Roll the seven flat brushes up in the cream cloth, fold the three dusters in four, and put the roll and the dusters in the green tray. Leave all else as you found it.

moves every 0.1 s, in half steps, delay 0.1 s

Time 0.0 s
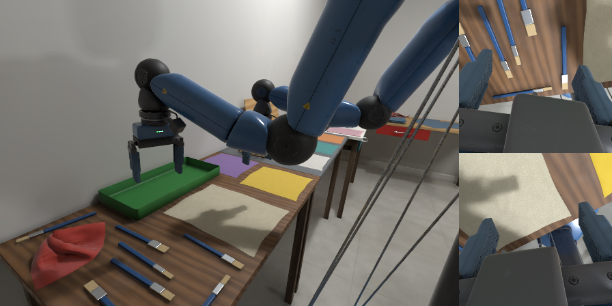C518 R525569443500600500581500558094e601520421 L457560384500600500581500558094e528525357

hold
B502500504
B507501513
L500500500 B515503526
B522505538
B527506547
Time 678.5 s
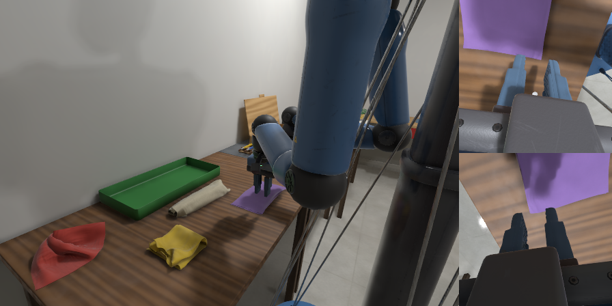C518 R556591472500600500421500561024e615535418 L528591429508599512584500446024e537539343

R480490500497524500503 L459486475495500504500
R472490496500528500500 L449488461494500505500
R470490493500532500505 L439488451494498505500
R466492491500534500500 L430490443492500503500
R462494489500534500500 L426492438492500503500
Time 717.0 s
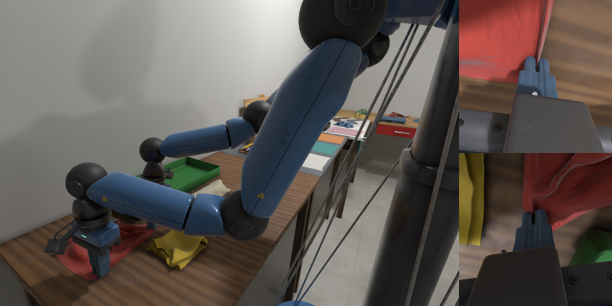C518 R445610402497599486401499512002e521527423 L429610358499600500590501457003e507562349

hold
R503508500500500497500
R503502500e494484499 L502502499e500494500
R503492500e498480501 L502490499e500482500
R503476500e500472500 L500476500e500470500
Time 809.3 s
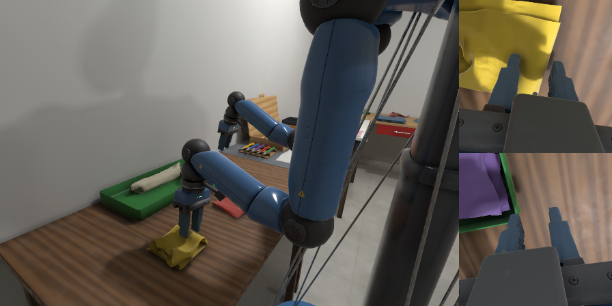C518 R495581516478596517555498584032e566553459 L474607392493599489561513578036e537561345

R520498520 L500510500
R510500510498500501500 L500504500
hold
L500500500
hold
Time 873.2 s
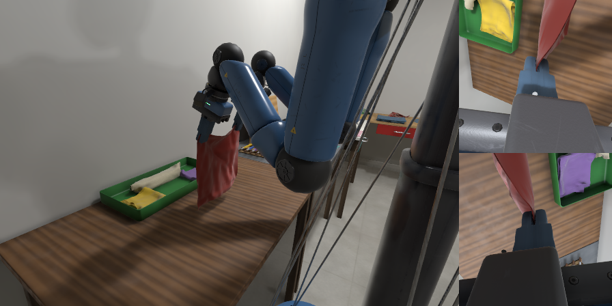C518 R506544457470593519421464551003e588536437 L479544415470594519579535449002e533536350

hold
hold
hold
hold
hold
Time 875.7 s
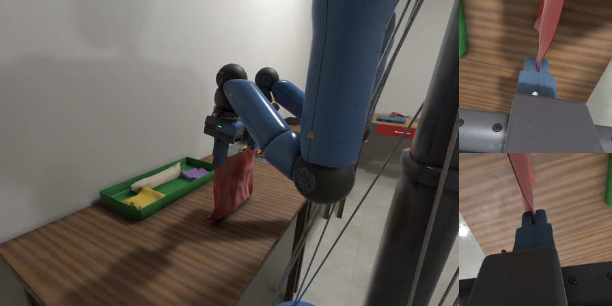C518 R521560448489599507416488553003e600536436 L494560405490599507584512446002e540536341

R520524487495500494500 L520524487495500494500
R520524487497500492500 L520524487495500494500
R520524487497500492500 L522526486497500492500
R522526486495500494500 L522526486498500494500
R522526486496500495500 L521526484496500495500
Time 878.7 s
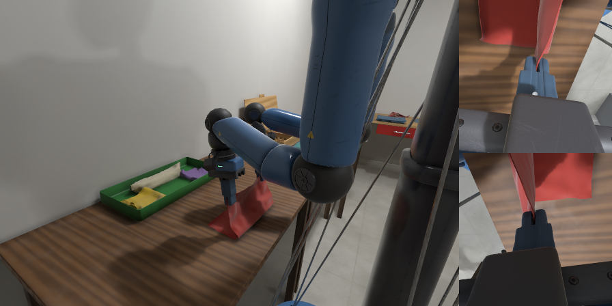C518 R530587443518598489417521552003e598536436 L502587401517598489582479447002e538536343

R481518512494500492500 L481520512494500492500
R483520510494500492500 L483520510494500492500
R486520511494500492500 L484520509496500491500
R487520510496500491500 L487520510496500491500
R486522508494500489500 L487522510493500490500
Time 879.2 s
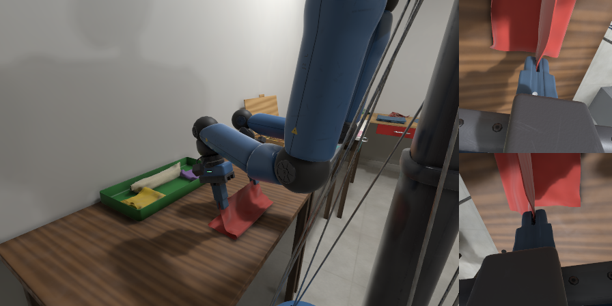C518 R525592447525595484419530551003e588536438 L497592404525595484580470448002e532536351

R486522508493500490500 L486522508493500490500
R489522508494500492500 L488522507494500489500
R490522507496500491500 L490522507496500491500
R491522504496500491500 L492522506494500492500
R491522504494500492500 L494522505494500492500
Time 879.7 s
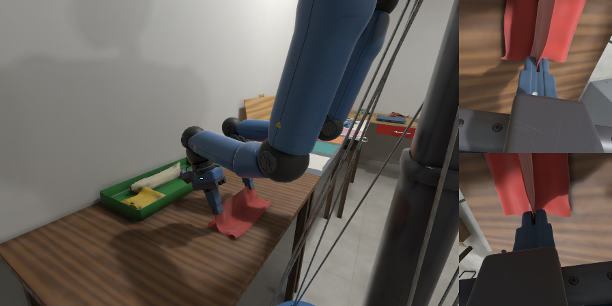C518 R522599449535591479423541549003e578535441 L494599406534591478577459450002e525535359

R494520505494500492500 L492520503494500492500
R495520504494500492500 L492518503494500492500
R495518504495500494500 L495518504497500492500
R495516504497500492500 L497518502497500492500
R497516502498500494500 L497516502496500495500
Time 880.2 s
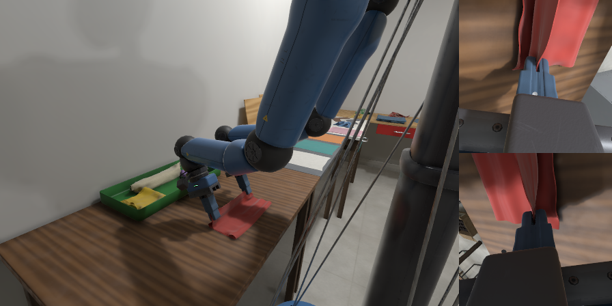C518 R520605450541587474426549547003e569532444 L492604407541587473573451453002e519532365

R497512502498500497500 L497512502496500495500
R498510501498500497500 L498508501
L498504501499500498500
R502500499499500498500
hold
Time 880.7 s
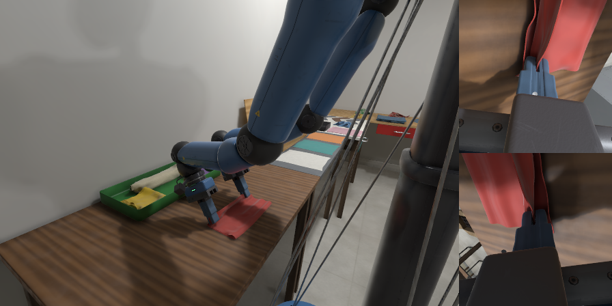C518 R519608451545585472429553546003e564530445 L491608408545584471571446454002e515530369

hold
R498498501501500502507 L500500500501500502508
R497498500501500502513 L500498500501500502514
R497498500501500502500 L499498498501500502500
R498498501502500503500 L497498500502500503500
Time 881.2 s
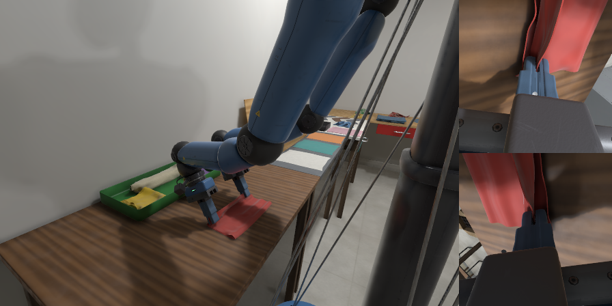C518 R519608450545585472428553546011e565531445 L491607408544585471571447454015e516531368

R497498502501502504500 L497498502
R497498502502500506500 L497498502502500503500
R494500505505500506500 L494500505505500506500
R491500504507500510500 L492500506506500511500
R488500507507500512500 L489500506508500514500
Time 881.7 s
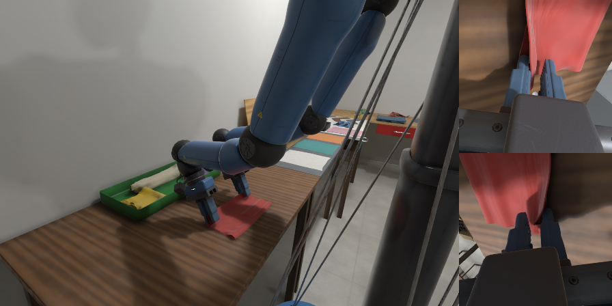C518 R518607451541587474426548547016e567531445 L490607408541587474573451453016e517531367

R488502507508500514500 L488502507510500513500
R486502508510500513500 L486502508510500513500
R486502508510500513500 L484502509508500514500
R486500511508500514500 L486500511507500512500
R486498511507500512500 L486498511507500512500
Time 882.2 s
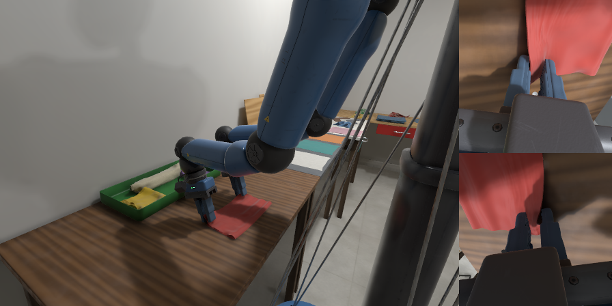C518 R514608453530594481421535551016e571533443 L486608410530594481579465449016e520533364

R486498508507500512500 L487498510507500512500
R489496506507500512500 L489496506508498511500
R495488506508500511500 L494488502506492511500
R498480504507500510500 L496480498504486512503
R500472503506500511500 L498472497504484512500
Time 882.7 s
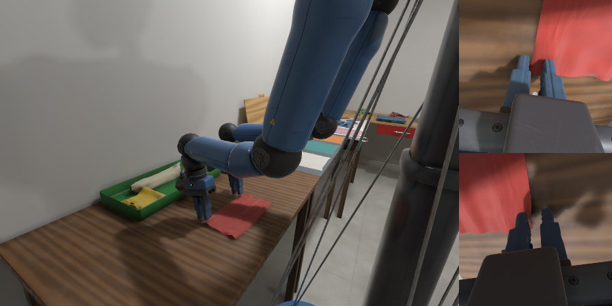C518 R511606456518598489418521553016e577534441 L483606413518598488584478451016e524534359

R501466504506500511500 L496466495504482512504
R505470506507500510500 L496468495504480512500
R505474506506500508500 L498476494504480512500
R506480505503500508500 L501484494503478508500
R509486506499500506503 L504492495500472503503
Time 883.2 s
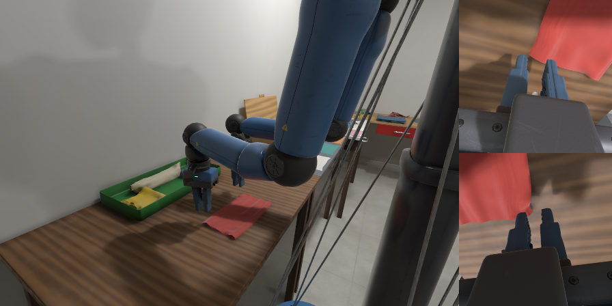C518 R511599457509599494416511554016e583535439 L482599411509599494593489464020e529535354

R513488508496500505500 L506496495500468500500
R516488511496500505505 L510496493501468502500
R523490510496500505500 L513496490500468503500
R526490511498500507500 L514496489500466503500
R527490512498502507500 L516496488501466502500
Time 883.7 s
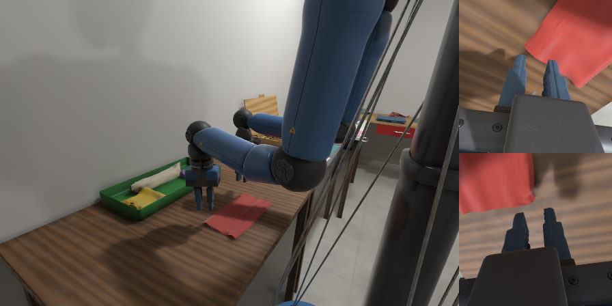C518 R516595460503600491416507553021e591536438 L484597409508600497600492496023e533536350

R528492514498502504500 L516498488501466502504
R531492514498500504500 L516498488501464502500
R531492514496500505504 L519498488500464500505
R532494513496500505500 L519498488500466500500
R531494514498500504505 L516496488501466502500
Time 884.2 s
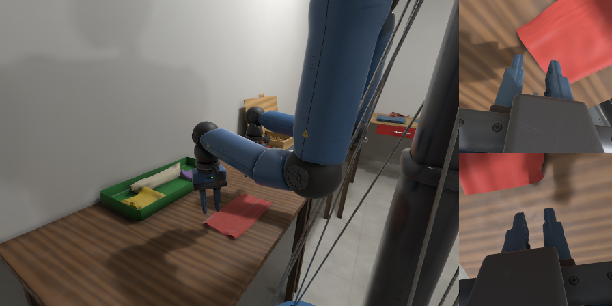C518 R524593464497599489416504554021e598536434 L489596406507600501595493530028e537536344

R531494514498500504500 L516498488501466502500
R528494511498500504500 L517498490500468503503
R526494511498500504500 L516498491500470503500
R523496510500500503503 L513498490501472502500
R519496508500500503500 L511500492500474500500
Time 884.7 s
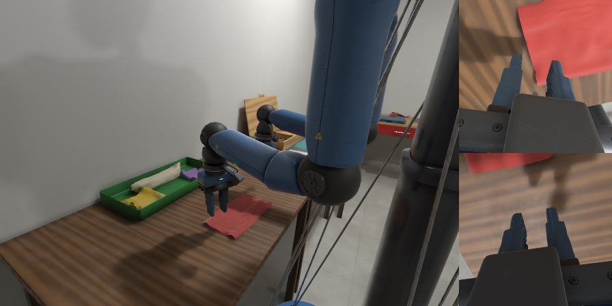C518 R531591467494599487416502554026e602536431 L493596403504600503583495555031e541536340

R516498508498500504500 L508500494500474500503
R512498506 L505500496501476502500
R507498502500500503500 L505500496501482502500
L503498498500490500500
L500498500
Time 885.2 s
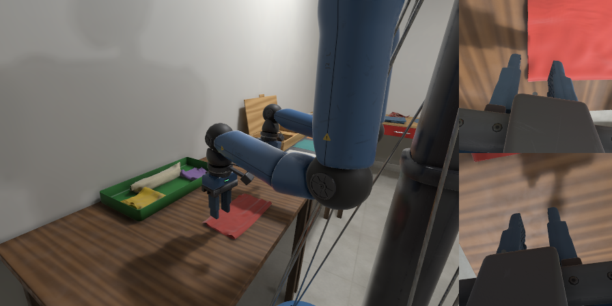C518 R535590468491599486416500554029e605535429 L495596402503600504569495572034e544535336

hold
hold
L500506500500498500500
L502512499500494500500
L502520499500494500500
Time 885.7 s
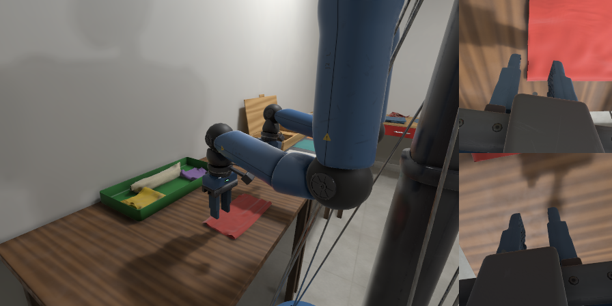C518 R535591468490599486416500554029e605535429 L495596402503600504567495574034e544535336

L503528500500494500500
L503534500500492500500
L503536500502490499500
L503534500502492499500
L503530500500492500500
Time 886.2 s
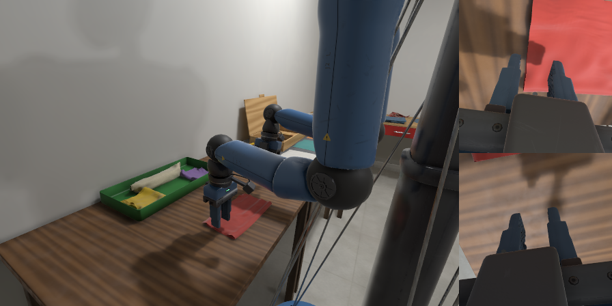C518 R535591468490599486416500554029e605535429 L496604402503600505561494579034e543535337

L504522499500492500500
L502514499500494500500
L502508499
hold
hold
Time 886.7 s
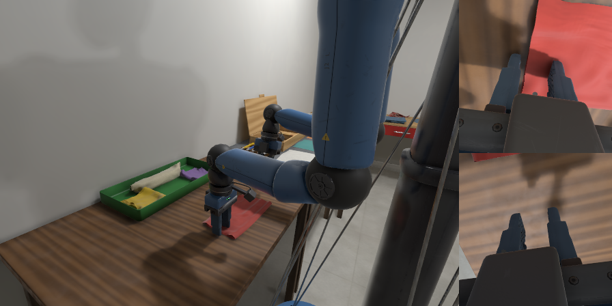C518 R535590468490599486416500554029e605535429 L497610402503600505557494582034e543536337

hold
L500502500
L500504500
L500506500
L500506500
hold
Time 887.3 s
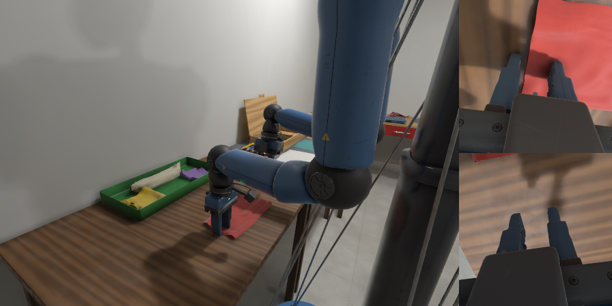C518 R536590468490599486416500554029e605535429 L497610401503600505557494582034e543536337

L500504500
L501504502502500499495
L502504503
L504504505502500499487
L505504506
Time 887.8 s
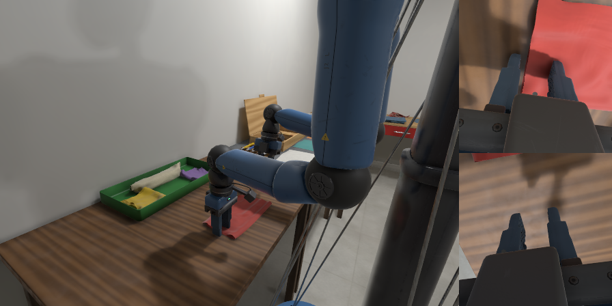C518 R535590468490599486416500554029e605535429 L497610402503600505557495582033e543536337

L506504508502500499488
L505502506
L504502505500500500493
L504504505
R500500500 L502504503500500500495
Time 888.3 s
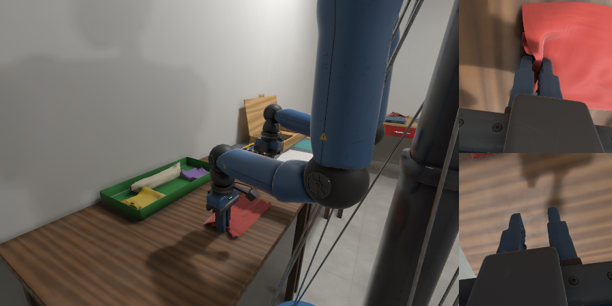C518 R535591468490598486416500554029e605535429 L498610403503600505557494582010e542536337

L504504505500500500495
hold
hold
hold
hold
L500500500
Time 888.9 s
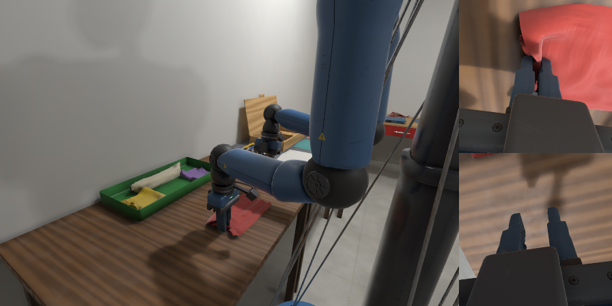C518 R536591468490599486416500554029e605535429 L498610404503600505557494582008e542536337

L503500500499500498500
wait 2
L500502500
L500500500
L501496502
L502492503498500501500
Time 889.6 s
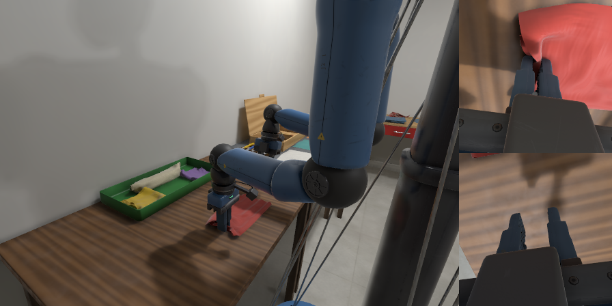C518 R535591468490599486416500554029e605535429 L498610404504600505557494582008e542536338

L503484508497500502500
L506476511497500502500
L508472511497500502500
L510470513497500502500
L507472512497500502500
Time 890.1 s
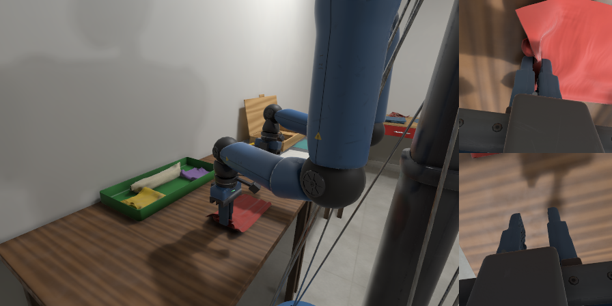C518 R535591468490599486416500554029e605535429 L500604407502600502557497582008e541536338

L506474511
L506482508497500500500
L504488505497500502500
L501494502498500501500
hold
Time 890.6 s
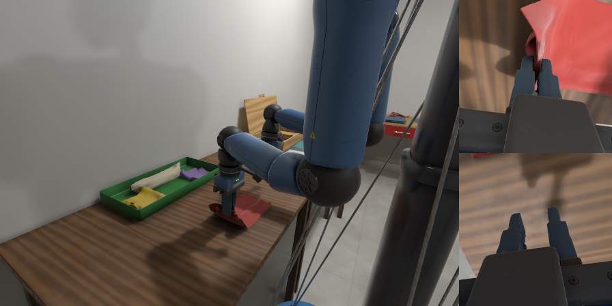C518 R535591468490599486416500554029e605535429 L501599409500600500557500582008e540536339

hold
L502492503
L504482509501500502500
L508470517
L511460522501498502500
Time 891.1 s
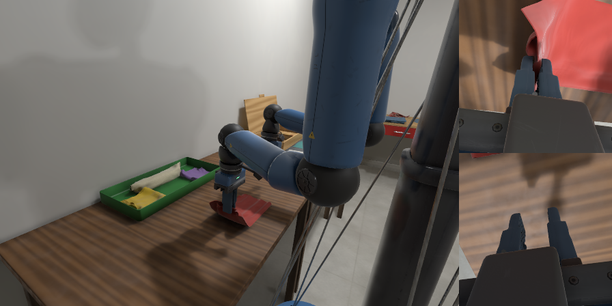C518 R535591468490599486416500554029e605535429 L502596410500600500557500582008e539536339

L512454526
L512448526500500503500
L511446524500498503500
L508450521502498503500
L503452520504500505500
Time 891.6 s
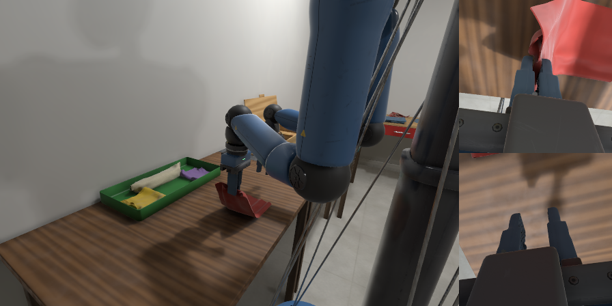C518 R535591468490599486416500554029e605535429 L505583417497600501555500583008e537536344

L500452520505500506500
L497452520506498508500
L494452519506498511500
L491452522507498512500
L488452521508498511500
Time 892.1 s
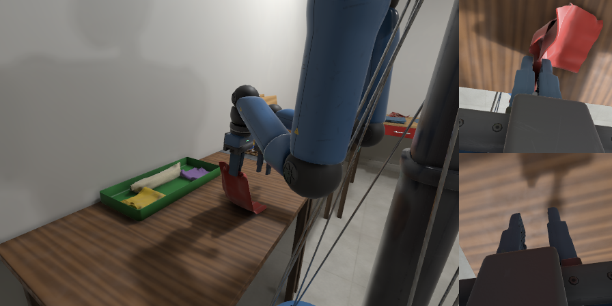C518 R535591468490599486416500554029e605535429 L505569422489599506555500584008e536536347

L484452519508500511500
L480452517507500512500
L476452515506500511500
L468454514504500509500
L461454514506500508500
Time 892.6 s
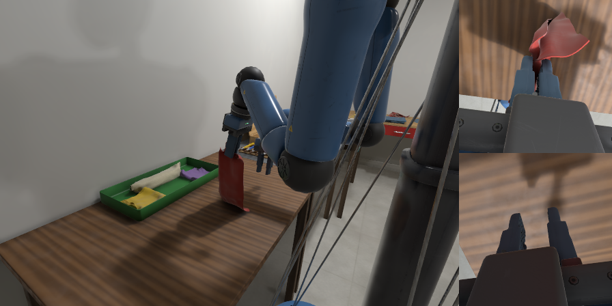C518 R535591468490599486416500554029e605535429 L500557427480597513554500584008e534536351

L454456515507500510500
L451460514506500511500
L449466515504500509500
L446474515
L445480516499498498500
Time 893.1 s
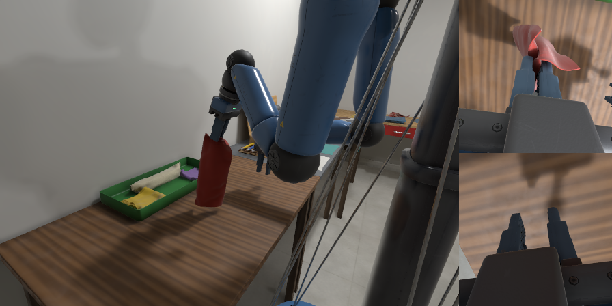C518 R535591468490599486416500554029e605535429 L488546431472594518554500584008e530535359

L442482519
L438482521499500498500
L437486519499500498500
L439488518498500497500
L443490520
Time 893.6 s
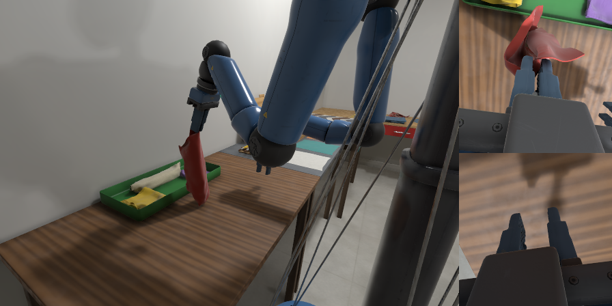C518 R535591468490599486416500554029e605535429 L471542436474595517554500584008e521531371

L449494518499500498500
L454498519496500495500
L458500517494500495500
L459500518494500495500
L459502518492500493500
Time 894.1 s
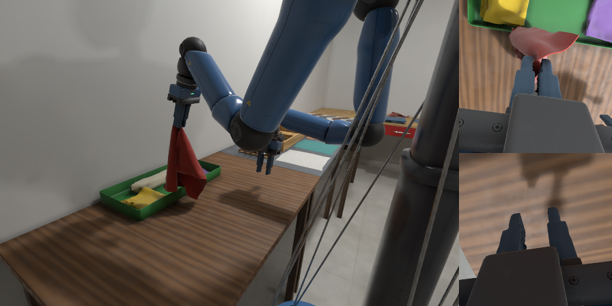C518 R535591468490599486416500554029e605535429 L456540442478597513554501584008e509524381

L459502518492500493500
L460504517492500493500
L462504516492498493500
L464504515492498493500
L468502514492500493500
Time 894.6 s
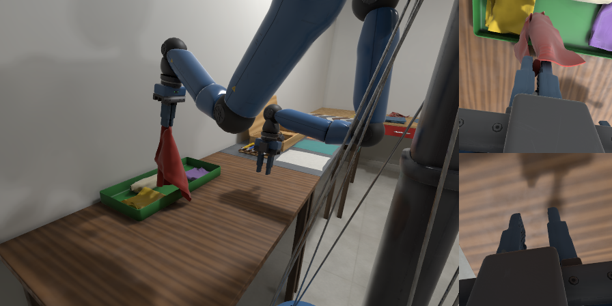C518 R535591468490599486416500554029e605535429 L446542447485599506554503584008e501518388

L472502513492500493500
L477502510492500493500
L482502509492500493500
L486502505494500495500
L494500502495500496500
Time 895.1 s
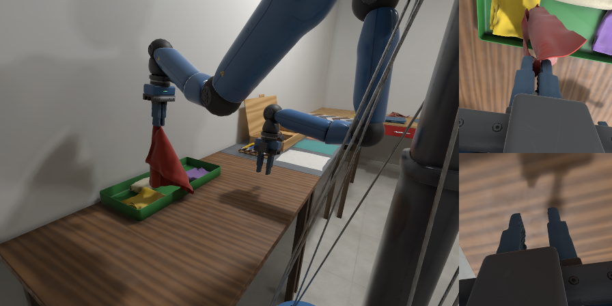C518 R535591468490599486416500554029e605535429 L438543450492600498554506584008e494509394

hold
L500498500
hold
hold
hold
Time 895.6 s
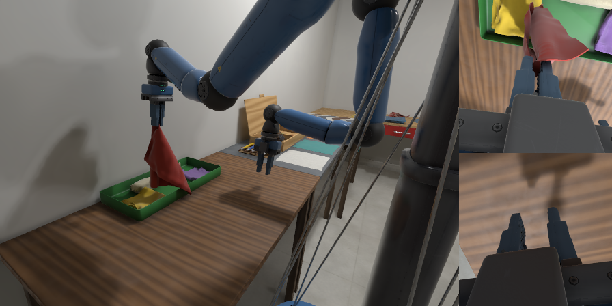C518 R535591468490599486416500554029e605535429 L437543451493600496554507584008e492507396

hold
hold
hold
hold
hold
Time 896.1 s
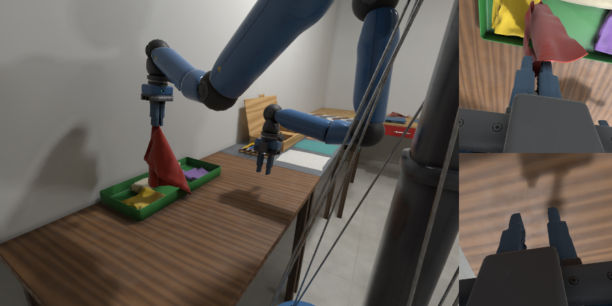C518 R535591468490599486416500554029e605535429 L437543451493600496554507584008e492507396

hold
hold
hold
hold
hold
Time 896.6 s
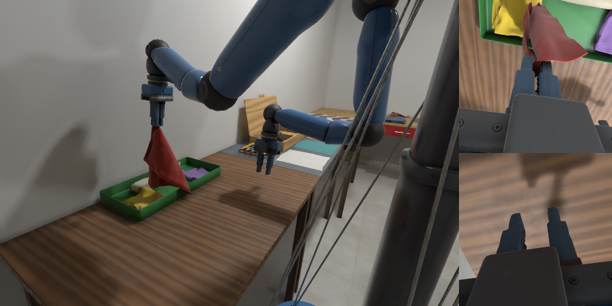C518 R535591468490599486416500554029e605535429 L437543451493600496554507584008e492507396

hold
hold
hold
hold
hold
